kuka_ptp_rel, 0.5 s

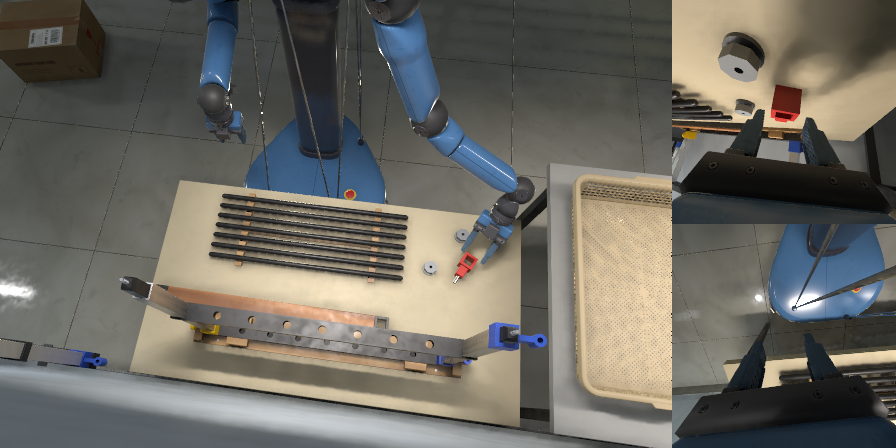R joints -5 -47 135 0 -92 0, 140 -209 737, -7 0 -100, -8 100 1, 54. L joints 68 17 56 45 -82 -106, 384 543 662, 62 -33 -71, 47 88 0, 54. Torso joints 619. Base. Camera 819 217 2010, -33 -6 -94, -13 99 -2

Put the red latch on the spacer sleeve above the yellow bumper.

R: PTP_REL {A1 0.12, A2 -0.06, A3 0.01, A4 0.00, A5 0.07, A6 -0.12}
L: PTP_REL {A1 -1.99, A2 4.14, A3 -13.05, A4 1.78, A5 7.11, A6 -5.57}
